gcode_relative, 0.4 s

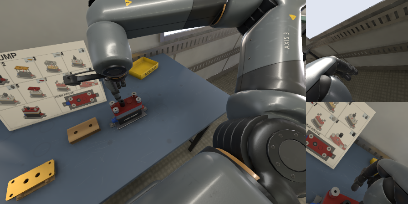R 445 -86 993, 0 0 -100, 98 -18 0, 16, tips 17 24 124, 26 69 125, 6 44 75, -13 40 67. L 312 567 1011, 0 1 -100, -70 -71 -1, 96, tips 17 13 122, 29 -106 123, 6 -107 125, -18 -107 121. Base. Camera 117 -40 1285, 57 -35 -74, -52 -85 0

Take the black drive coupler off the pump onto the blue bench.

T1 G91 G1 X4.5 Y-11.3 Z-41.3 A0.2 B0.4 C-0.7 S15.8
T1 M100 (thumb) 0.0 2.0 0.0
